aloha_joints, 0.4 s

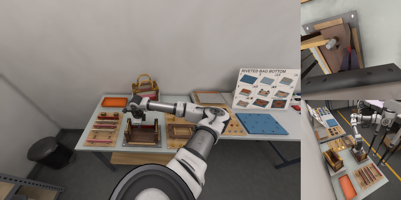R joints 48 85 -101 121 -100 83 -16, 636 92 47, 0 0 -100, 100 1 0, 4. Torso joints 680. Base. Camera 252 3 669, 72 3 -70, 4 -100 0
[0.837, 1.486, -1.757, 2.113, -1.737, 1.454, -0.287, 0.04, 0.680, 0.000, 0.000, 0.000]

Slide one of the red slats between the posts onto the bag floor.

[0.836, 1.482, -1.765, 2.110, -1.745, 1.448, -0.287, 0.15, 0.680, 0.000, 0.000, 0.000]
